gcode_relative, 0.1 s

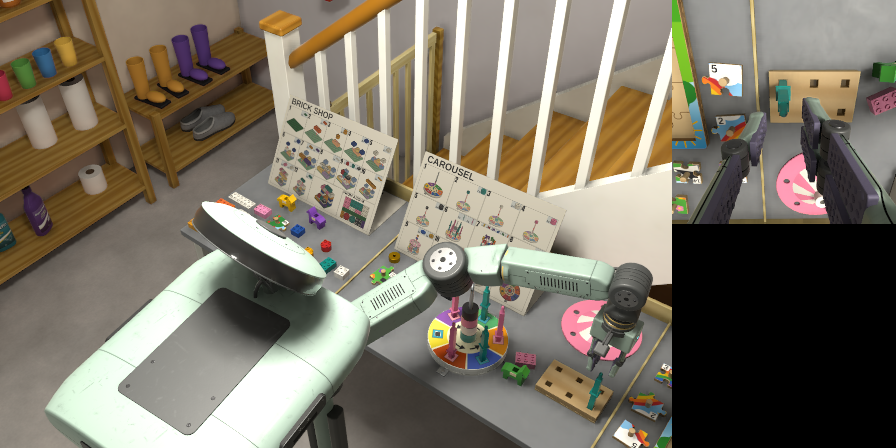R 567 -531 184, 0 1 -100, 11 99 1, 30. Base. Camera -459 -635 1448, 59 45 -67, 56 -82 -6

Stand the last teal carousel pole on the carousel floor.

G4 P0
